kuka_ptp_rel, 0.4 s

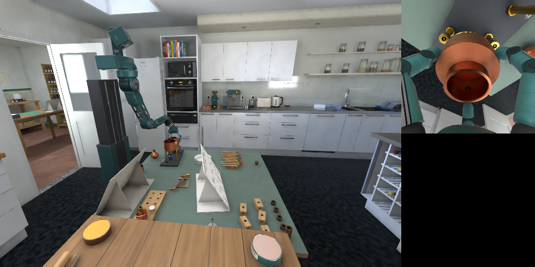R joints -80 18 75 -37 -77 -111, 221 416 147, 1 0 -100, -97 -25 -1, 92, tips 0 -56 152, 47 27 152, -46 26 152. Torso joints 835. Base. Camera 773 -1106 744, -17 94 -31, 98 18 -1

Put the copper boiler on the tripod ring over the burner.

PTP_REL {A1 0.02, A2 0.16, A3 -2.13, A4 -0.28, A5 1.58, A6 1.21}
GRIP(76.9)
